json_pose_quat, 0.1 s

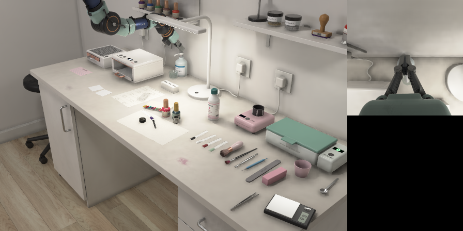R 626 70 898, 67 2 -74, 3 -100 0, 0. Base. Camera -623 -1391 1511, 56 69 -46, 77 -64 -1
{"arm": {"position": [0.626, 0.070, 0.898], "rotation": [0.005, -0.933, -0.012, -0.359], "gripper": 0.000}, "base": [0.000, 0.000, 0.000]}

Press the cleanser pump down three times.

{"arm": {"position": [0.626, 0.070, 0.900]}}
